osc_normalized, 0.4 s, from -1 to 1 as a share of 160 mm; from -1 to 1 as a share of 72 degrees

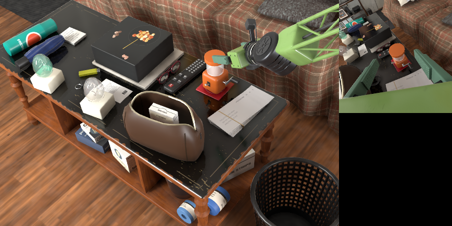R 1207 -209 218, 75 -38 -54, -45 -89 0, 94. Camera 717 704 1074, 44 -53 -73, -83 -56 -9

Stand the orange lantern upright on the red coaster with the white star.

done
